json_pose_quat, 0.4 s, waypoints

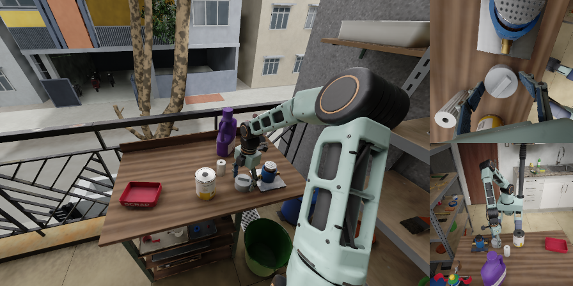R 517 -34 36, 0 1 -100, -81 -59 0, 93. Base. Camera 7 130 642, 80 -5 -60, -6 -100 0
{"arm": {"position": [0.517, -0.034, 0.036], "rotation": [0.003, -0.892, 0.452, 0.003], "gripper": 0.093}, "base": [0.000, 0.000, 0.000]}

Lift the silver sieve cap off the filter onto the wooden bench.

{"arm": {"position": [0.519, -0.042, 0.094], "rotation": [0.004, -0.916, 0.401, 0.001]}}
